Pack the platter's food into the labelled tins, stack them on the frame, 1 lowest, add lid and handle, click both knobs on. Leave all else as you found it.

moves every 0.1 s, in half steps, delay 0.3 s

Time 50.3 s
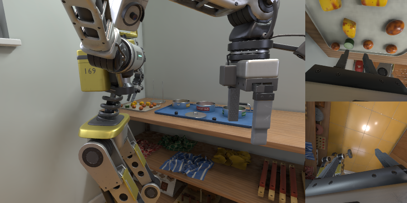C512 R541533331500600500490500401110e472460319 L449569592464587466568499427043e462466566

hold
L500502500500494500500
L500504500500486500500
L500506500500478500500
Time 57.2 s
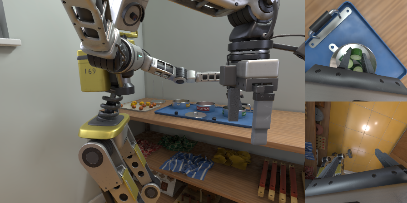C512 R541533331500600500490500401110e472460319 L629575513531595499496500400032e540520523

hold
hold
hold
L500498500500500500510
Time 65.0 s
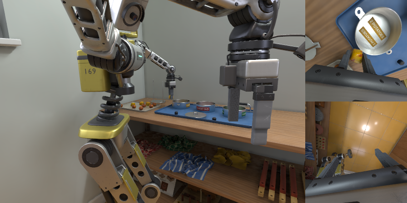C512 R541533331500600500490500401110e472460319 L536565585500600500522500402035e477472569

hold
hold
L500500500
L500504500
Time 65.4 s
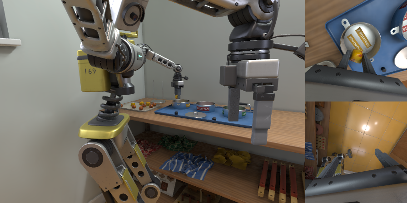C512 R541533331500600500490500401110e472460319 L544564579500600500530500405035e480477570

L500524500
L500546500
L500560500
L500560500
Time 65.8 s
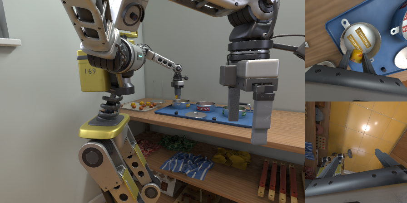C512 R541533331500600500490500401110e472460319 L544565579500600500530500405035e480477570

L500546500
L497530499
L500516500
L500504500
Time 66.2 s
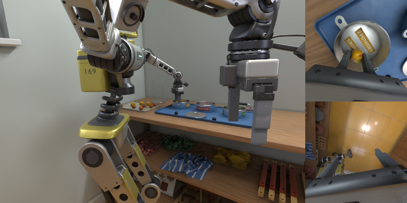C512 R541533331500600500490500401110e472460319 L544578579500600500530500405035e484484571

hold
hold
L500498500500498500507
L500492500
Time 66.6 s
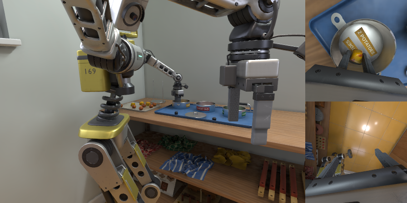C512 R541533331500600500490500401110e472460319 L544580579500600500530500405035e484485571

L502472499
L500448500500502500500
L495426504
L483418507500506500500
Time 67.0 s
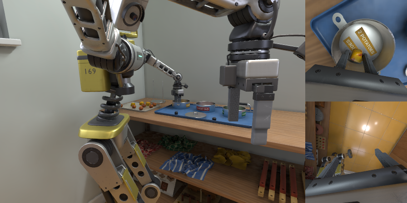C512 R541533331500600500490500401110e472460319 L544579579500600500531500405042e484485571

L454442521500518500500
L423478534500528500500
L411504541500534500500
L409516541498536501500e457476490
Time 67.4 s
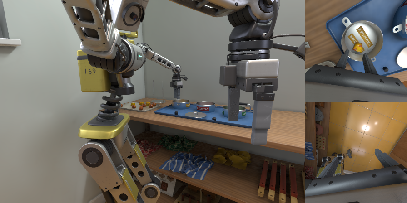C512 R541533331500600500490500401110e472460319 L539563581500600500524500403042e478471569

L407518542498536501500e458486491
L408516544500534500500e458490491
L407516542500534500500e458494491
L407514542501536502500e458500491
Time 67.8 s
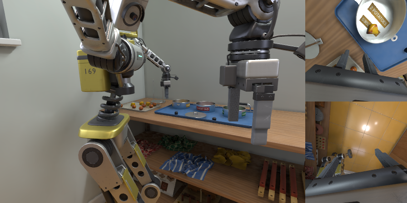C512 R541533331500600500490500401110e472460319 L519565590500600499498499400042e468465566

L407512542501536502500
L407510542500536500500
L407510542500538500500
L409510541500536500500
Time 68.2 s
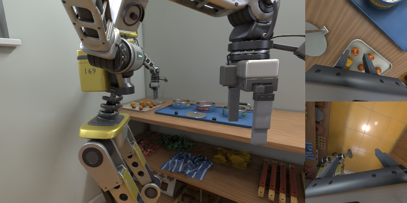C512 R541533331500600500490500401110e472460319 L498568600500600500472500404042e458464564

L422508536500530500500
L440506527501524502500
L467504514501514502500
L489500505
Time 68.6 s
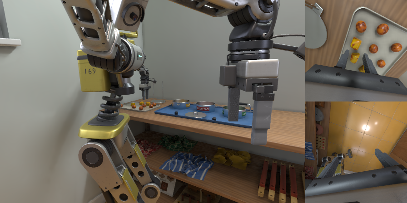C512 R541533331500600500490500401110e472460319 L478570609501600499448500414042e449468562

hold
hold
L503526501
L503552501500500500497
L503554501
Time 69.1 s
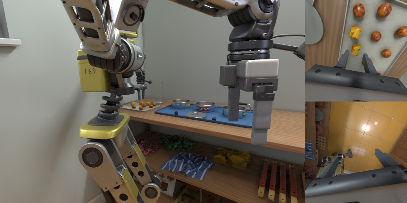C512 R541533331500600500490500401110e472460319 L474570611500600500443500418042e447469562

L500540500502500499497
L500520500
L500506500500500500497
hold
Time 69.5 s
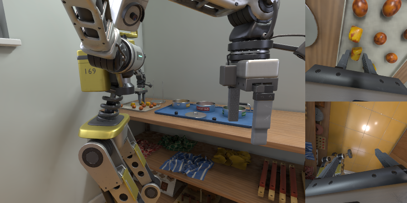C512 R541533331500600500490500401110e472460319 L474580611500600500443500418036e450475565

L500500500500500500497
hold
L500498500500500500497
L500494500
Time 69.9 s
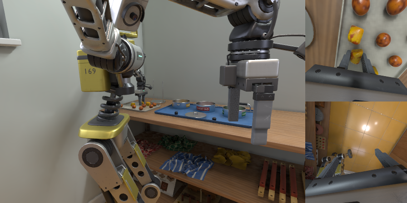C512 R541533331500600500490500401110e472460319 L474582611500600500443500418030e450476565

L504470498
L512446497500496500496e486470486
L544444497500486500509
L579456494500478500500
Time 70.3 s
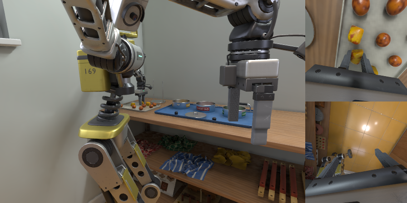C512 R541533331500600500490500401110e472460319 L474580611500600500443500418029e450474565

L599474490498472501500
L605486487500470500500
L605490483500468500500
L604490475500468500500
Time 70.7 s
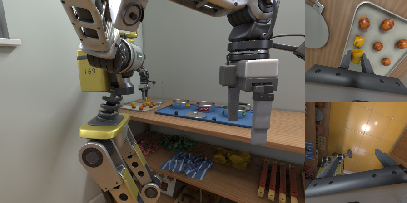C512 R541533331500600500490500401110e472460319 L487569610500600500454500411029e455469565

L603490467500468500500e541514511
L600490459500468500500
L597488452501466497500
L592490445501466497500
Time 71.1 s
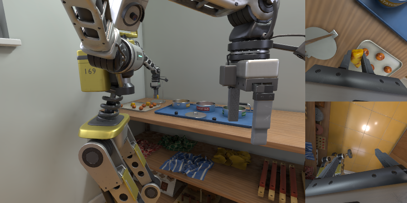C512 R541533331500600500490500401110e472460319 L507567606499600500473500404029e465469567

L591490443500468500500
L591490443498468501500
L591490443500468500500
L590490444500468500500
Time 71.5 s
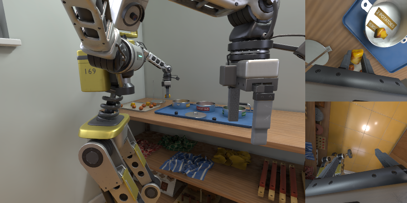C512 R541533331500600500490500401110e472460319 L531565594500600500501500400029e475475570

L573500455500474500500
L553510470499482498500
L527510482499490498500
L509504494
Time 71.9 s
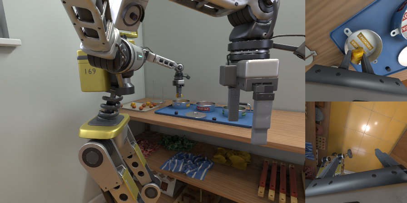C512 R541533331500600500490500401110e472460319 L551562581499600500524500403029e485487571

hold
hold
L500524500
L500548500
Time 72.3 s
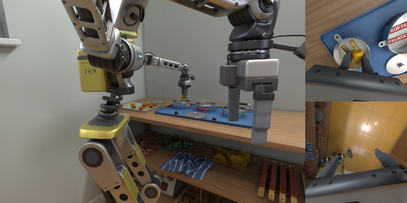C512 R541533331500600500490500401110e472460319 L556564579500600500531500405029e487490571

L500560500
L500560500
L500548500502500499500
L498532501
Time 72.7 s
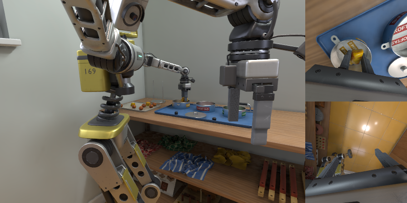C512 R541533331500600500490500401110e472460319 L556573579500600499531499405029e489494571

L498514501
hold
hold
L502498499500500500510
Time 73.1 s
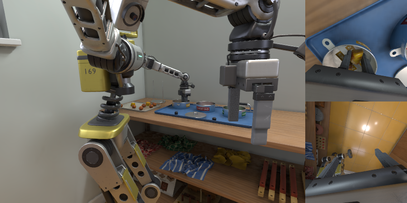C512 R541533331500600500490500401110e472460319 L556580579500600500531500405029e490497570

L502492499500500500507
L500472500
L496450502
L479432506498496501500
L457430511498490501500
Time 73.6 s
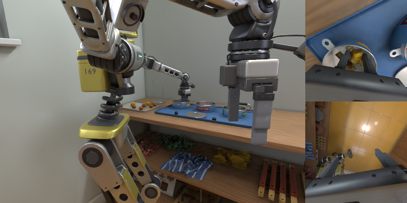C512 R541533331500600500490500401110e472460319 L556579578500600500531500405036e490496570

L430458518497486503500e452426500
L410490522497484503503e448430495
L403504527496482502500
L400506526495480504500
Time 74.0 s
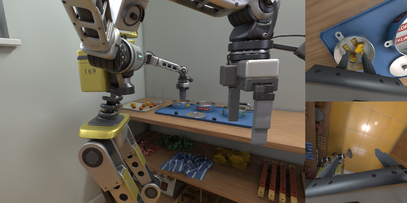C512 R541533331500600500490500401110e472460319 L550565580500600500535500406036e482482571

L400506526495480504500
L401506527497480503500
L401506527497480503500
L402506525497482503500
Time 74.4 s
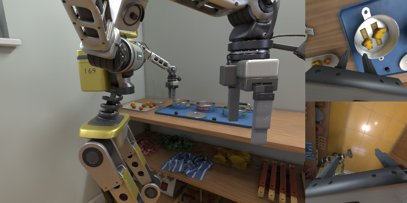C512 R541533331500600500490500401110e472460319 L528566586498600496548498413039e472469568

L402506525497482503500e460484486
L402506525498480505503e461490488
L401506527498480505500
L401506527498482505500
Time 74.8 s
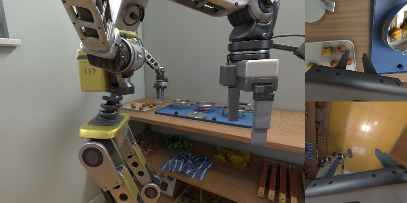C512 R541533331500600500490500401110e472460319 L506567592496600494561497421039e463463565

L403506527498482505500
L402506525498482505500
L402506525498482505500
L405504526498482505500
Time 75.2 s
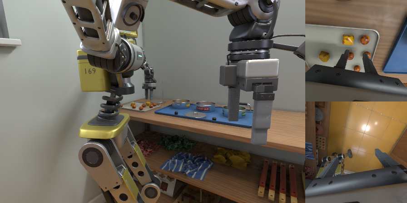C512 R541533331500600500490500401110e472460319 L484569597494599491572498431042e456462563

L418504522497484503500e470518495
L438504517499488503500e475518497
L464502508
L488500503501498502500
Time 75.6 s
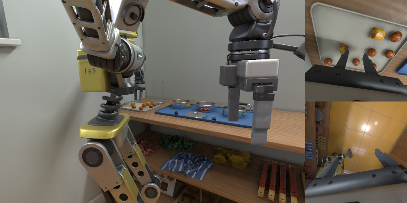C512 R541533331500600500490500401110e472460319 L462570603492599488581499442042e449465561

hold
hold
hold
hold
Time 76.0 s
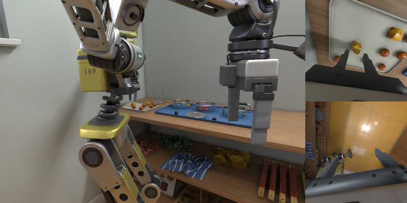C512 R541533331500600500490500401110e472460319 L456570604492599487584500445042e448466561

L502526499
L502550499500500500497
L503552501
L501538502500500500497
L500520500
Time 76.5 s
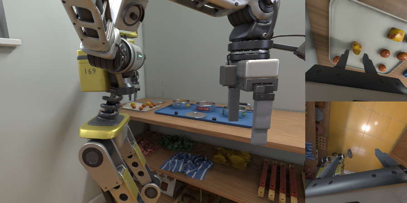C512 R541533331500600500490500401110e472460319 L456574604492599487584500445041e449469563

L500506500500500500497
L500500500
L500500500500500500497
hold
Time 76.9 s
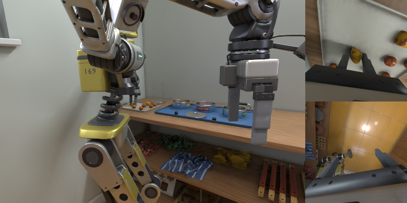C512 R541533331500600500490500401110e472460319 L456581605492599487584500445033e450473564

hold
L502470499
L508442499502498499500
L536440494503494501500
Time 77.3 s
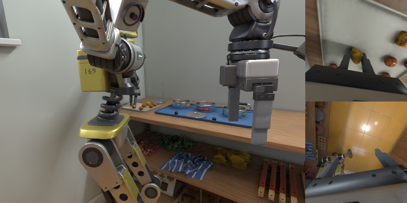C512 R541533331500600500490500401110e472460319 L456581605492599487584500445032e450473564

L572452490503490501500
L595472489504486498500e530476501
L603488488504484498500e535490507
L606496485504484498500
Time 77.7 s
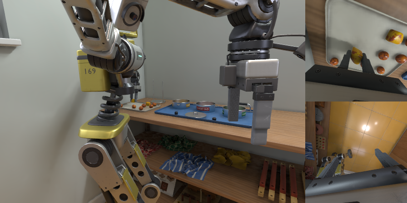C512 R541533331500600500490500401110e472460319 L462570604492599488585501448032e452464562

L607496482504484498500
L605496477506484498500
L602496469506484498500
L600496464504484498500
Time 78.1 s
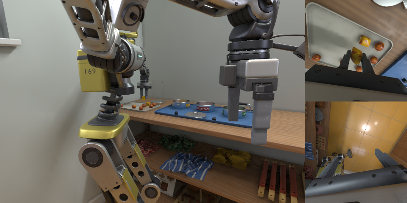C512 R541533331500600500490500401110e472460319 L485567601494599491591502458032e462462564

L598494460504484498500
L595494453504484498500e535506505
L594494449506484498500
L594496449505482496500
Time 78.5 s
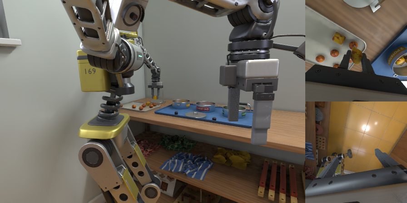C512 R541533331500600500490500401110e472460319 L508566594496600494595502470031e472461565

L593496447503482497500
L593494447503484497500
L591494448503484497500
L579496455503486497500
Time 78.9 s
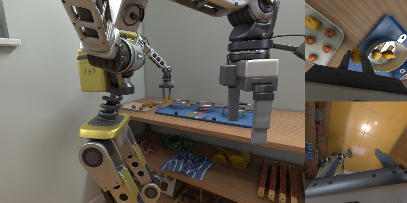C512 R541533331500600500490500401110e472460319 L529565583498600497598502482031e480464566

L562496466503490497500
L536496481502494499500
hold
L502500499499500498500
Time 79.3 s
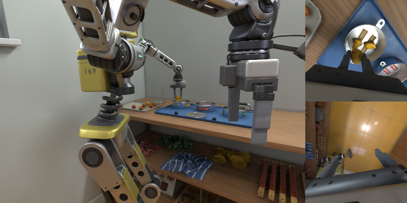C512 R541533331500600500490500401110e472460319 L547564572499600499600500493032e487472568

hold
L500500500
L500504500
L500524500
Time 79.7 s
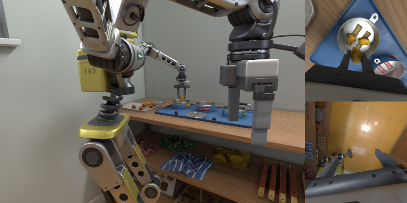C512 R541533331500600500490500401110e472460319 L550564571500600500600500495032e487473569

L500544500
L500556500
L500556500
L500544500
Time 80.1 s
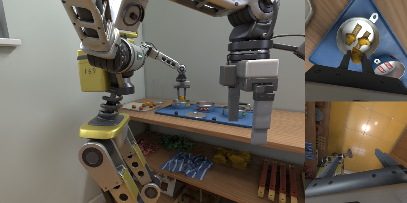C512 R541533331500600500490500401110e472460319 L550568571500600500600500494032e488477569

L500528500
L500514500
hold
hold
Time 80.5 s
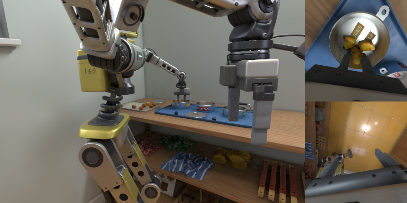C512 R541533331500600500490500401110e472460319 L550578571500600500600500494032e488486570

hold
L499498498500500500507
L500492500
L500470500
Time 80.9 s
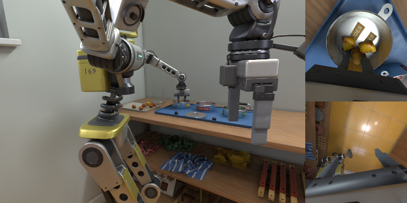C512 R541533331500600500490500401110e472460319 L550580571500600500600500494031e488487571

L496448502500502500500
L477432512500510500500e487422488
L455430527500522500503
L432452541500532500500
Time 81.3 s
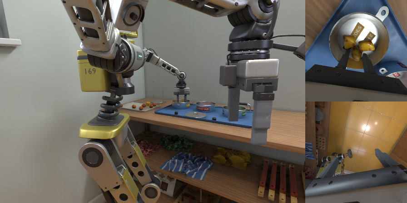C512 R541533331500600500490500401110e472460319 L550573571500600500600500494038e488480570

L416478547500540500500
L409492552501544502500
L407496553501546502504
L407500553498546501500
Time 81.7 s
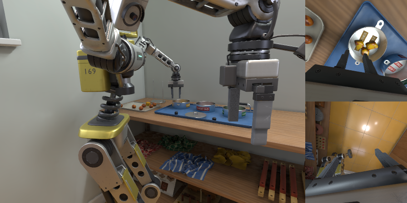C512 R541533331500600500490500401110e472460319 L538563577501600500597500475041e483465567

L406504551498544501500
L409512552501544502500
L409518552501546502504
L411524551500546500500
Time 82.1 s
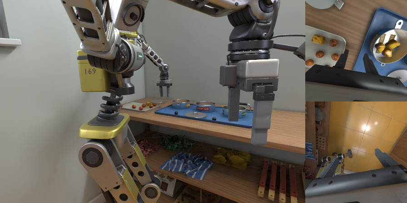C512 R541533331500600500490500401110e472460319 L515562590501600499581499441045e469458564

L414526548500542500500
L424526542501536502500
L442522532503528501500
L468514517500516500500
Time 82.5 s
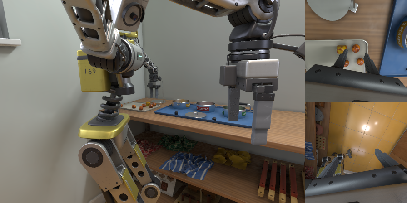C512 R541533331500600500490500401110e472460319 L495567601501600499557499418049e460462564

L490504506500506500500
hold
hold
L502506499501506502500e496508502
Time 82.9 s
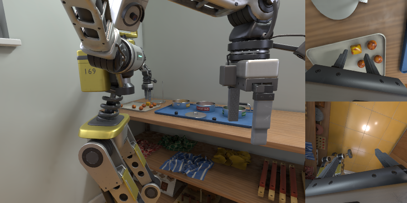C512 R541533331500600500490500401110e472460319 L487571606501600499545499411049e457465564

L502516499501514502500e498514505
L502534499500512500500
L503546501500508500497
L503542501500504500496
